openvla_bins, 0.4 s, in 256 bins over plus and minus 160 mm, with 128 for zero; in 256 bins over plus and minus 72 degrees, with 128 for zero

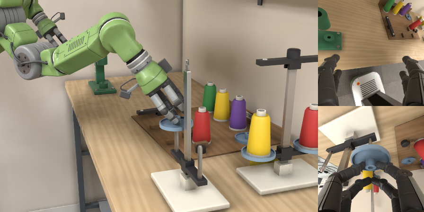R 54 19 1030, 61 76 23, 2 -31 95, 16, tips 18 -16 146, 18 16 146, -18 6 143, -18 -6 143. L -369 -216 1660, 63 78 4, 12 -5 -99, 126, tips 18 74 147, 18 -74 147, -18 -74 147, -18 74 147. Base. Camera 516, -1 -95 -31

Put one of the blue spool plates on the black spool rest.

129 167 141 128 128 129 3 128 128 128 128 128 128 128 128 128 128 128 128 128 128 128 128 128 128 255 128 128 128 128 128 128 128 128 128 128 128 128 128 128 128
